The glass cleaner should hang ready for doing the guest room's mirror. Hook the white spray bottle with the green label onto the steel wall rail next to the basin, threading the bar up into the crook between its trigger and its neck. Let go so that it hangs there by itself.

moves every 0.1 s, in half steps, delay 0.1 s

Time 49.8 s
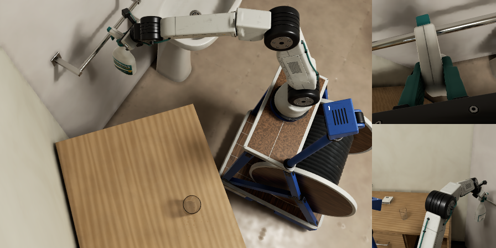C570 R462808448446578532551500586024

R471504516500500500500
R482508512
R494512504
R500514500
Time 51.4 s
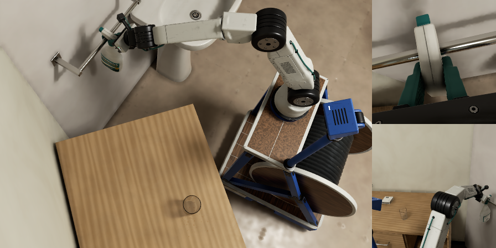C570 R453819453438569536551501586024

hold
hold
hold
hold
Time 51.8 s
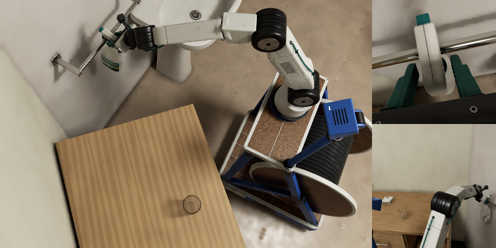C570 R453819453438569537551500586059

R506496496
R515484491
R529466482
R543452475
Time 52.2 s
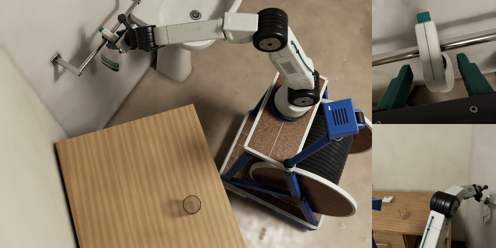C570 R455818452438570536551500586061

R554438471
R560434467
R558436466
R549444471
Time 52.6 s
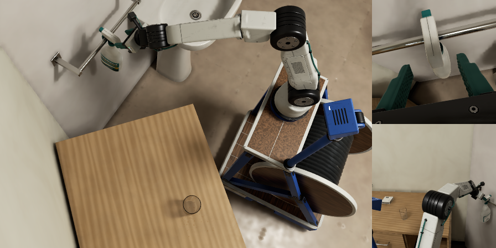C570 R466805446438570536551500586061

R534462482
R515484491
hold
hold
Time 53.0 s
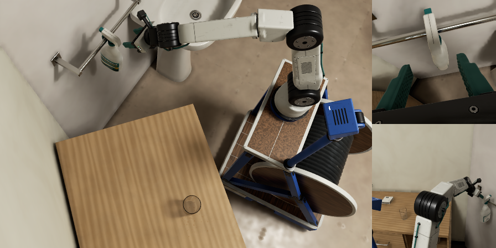C570 R473797441438570536551500586061

hold
hold
hold
hold
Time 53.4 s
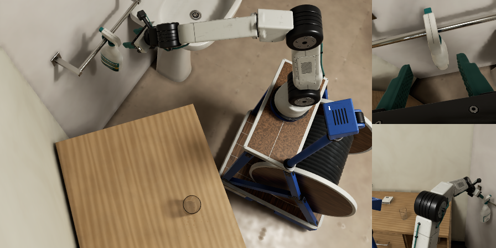C570 R473797441438570536551500586061

hold
hold
hold
hold
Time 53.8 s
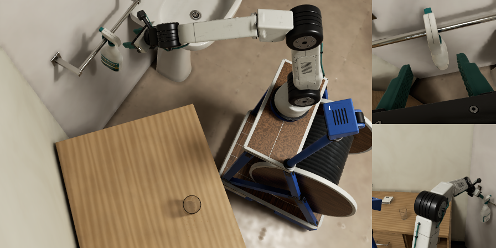C570 R473797441438570536551500586061

done
